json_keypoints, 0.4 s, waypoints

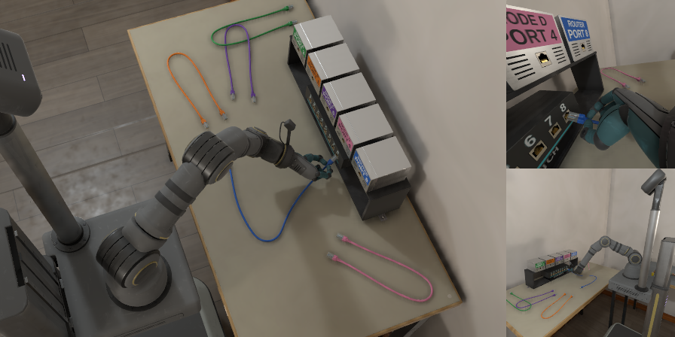R 604 152 844, 85 11 -51, 11 -99 -4, 0, tips 13 32 91, 16 47 94, 5 38 52. Base. Camera 123 -492 2351, 17 42 -89, 94 -35 2
{"arm": {"points": [501.4, 138.9, 905.5, 602.7, 162.3, 844.7, 604.9, 142.4, 844.0], "thumb": [13.4, 32.1, 91.1], "index": [15.5, 47.0, 93.6], "middle": [5.3, 38.4, 52.0]}, "base": [0.0, 0.0, 0.000]}

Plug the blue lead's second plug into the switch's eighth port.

{"arm": {"points": [503.5, 139.8, 911.5, 602.1, 162.4, 846.1, 603.8, 141.4, 844.8], "thumb": [20.4, 61.1, 65.1], "index": [22.6, 20.0, 64.6], "middle": [5.4, 38.4, 52.1]}, "base": [-0.1, 0.0, 0.000]}
